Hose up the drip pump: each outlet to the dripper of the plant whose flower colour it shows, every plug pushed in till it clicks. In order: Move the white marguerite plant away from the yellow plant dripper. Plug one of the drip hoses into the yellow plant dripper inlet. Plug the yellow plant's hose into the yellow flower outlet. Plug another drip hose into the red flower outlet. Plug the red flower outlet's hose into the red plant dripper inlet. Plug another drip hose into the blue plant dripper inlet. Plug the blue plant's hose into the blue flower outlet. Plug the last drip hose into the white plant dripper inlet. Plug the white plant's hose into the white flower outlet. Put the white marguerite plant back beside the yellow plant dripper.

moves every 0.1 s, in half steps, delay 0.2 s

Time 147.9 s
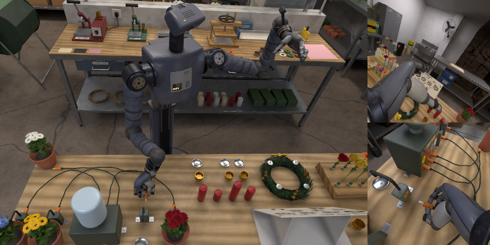C545 R473769390528588462404527492003t518533607i518558609m507545562r490542556l478541551e447750475 L623629493455540420419520556096t515512623i521394624m504394625r487393622l472396602e626694565

hold
hold
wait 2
R500502492502498500500
R498502484
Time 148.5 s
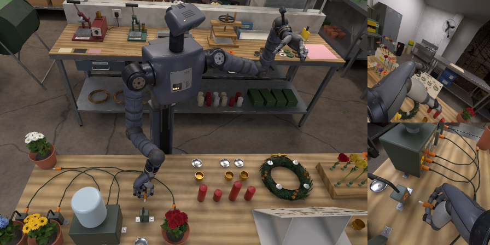C545 R472769390528588462404527494003t518533607i518558609m507545562r490542556l478541551e447750475 L623629493455540420419519556096t515512623i521394624m504394625r487393622l472396602e626694565

R498502478504496500500
R500502476504496500500
R500502474504496500500
R500502478
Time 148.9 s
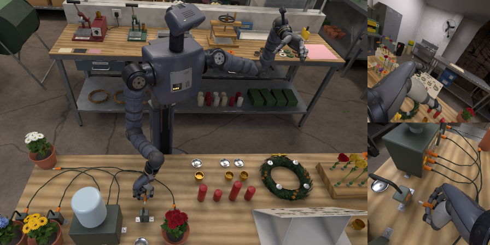C545 R472770386528589465404527492003t518533607i518558609m507545562r490542556l478541551e448749471 L623629493455540420419520556096t515512623i521394624m504394625r487393622l472396602e626694565

R500500480502498500500
R500500484
R500500486
R500500490
